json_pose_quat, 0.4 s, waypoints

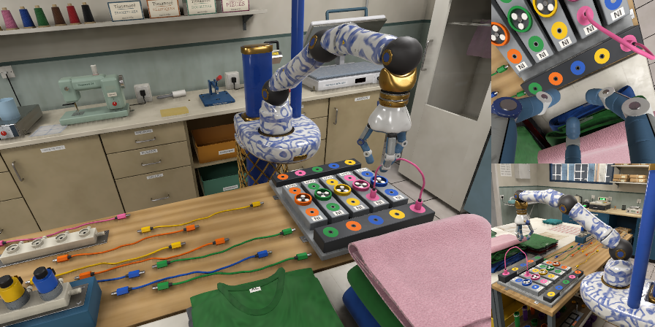R 653 47 244, -1 0 -100, 84 54 -1, 36, tips 0 -26 147, 22 13 147, -22 13 146. Base. Camera 1173 -438 612, -85 22 -48, 29 96 -7
{"arm": {"position": [0.653, 0.047, 0.244], "rotation": [0.001, -0.479, -0.878, 0.003], "gripper": 0.036, "thumb": [0.000, -0.026, 0.147], "index": [0.022, 0.013, 0.147], "middle": [-0.022, 0.013, 0.146]}, "base": [0.000, 0.000, 0.000]}

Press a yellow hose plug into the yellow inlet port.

{"arm": {"position": [0.653, 0.046, 0.244], "rotation": [0.001, -0.479, -0.878, 0.002]}, "base": [0.005, -0.111, -0.001]}
